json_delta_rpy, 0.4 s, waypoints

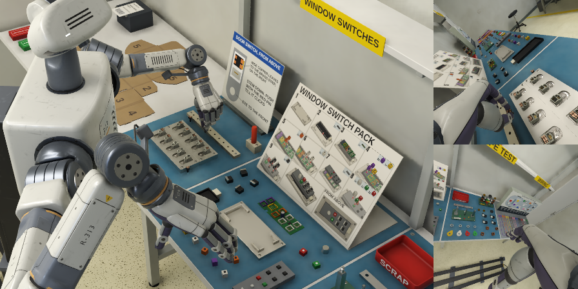R 349 -394 546, 0 0 -100, 100 0 0, 96, tips 15 -12 123, 21 106 124, 4 106 125, -13 107 122, -28 104 102. L 306 551 75, 3 -5 -100, -49 87 -6, 0, tips 15 -35 124, 16 -56 125, 6 -44 71, -10 -41 63, -21 -39 57. Base. Camera 423 -1174 1392, -4 78 -63, 100 5 0

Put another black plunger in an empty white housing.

{"right": {"position": {"x": 0.2, "y": -0.3, "z": -0.7}}, "left": {"position": {"x": -59.3, "y": -21.1, "z": 0.0}, "rotation": {"roll": -0.4, "pitch": 0.3, "yaw": -44.3}, "thumb": {"thumb_x": 0.1, "thumb_y": -2.9, "thumb_z": 0.1}, "index": {"index_x": 0.4, "index_y": 2.3, "index_z": -0.7}, "middle": {"middle_x": 0.0, "middle_y": 0.1, "middle_z": 0.4}, "ring": {"ring_x": -0.1, "ring_y": 0.0, "ring_z": 0.2}, "little": {"little_x": 0.3, "little_y": 0.0, "little_z": 0.5}}, "base": {"forward": 0.1, "left": 0.0, "turn_left": 0.0}}
